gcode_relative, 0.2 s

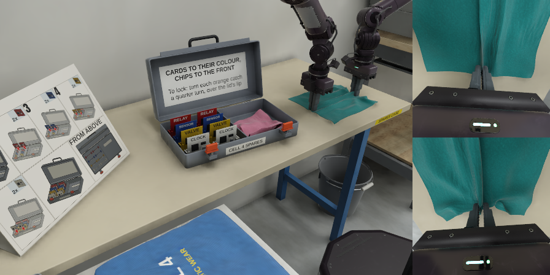R 410 -94 15, 1 1 -100, 100 0 1, 8. L 404 135 14, 0 -1 -100, -100 0 0, 3. Base. Camera -432 1086 638, 73 -43 -53, -51 -86 0

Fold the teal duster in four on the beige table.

T1 G91 G1 X-0.3 Y-0.4 Z2.1 A0.0 B0.0 C0.0 S5.4
T2 G91 G1 X0.2 Y-0.8 Z2.0 A0.0 B0.0 C0.0 S2.7
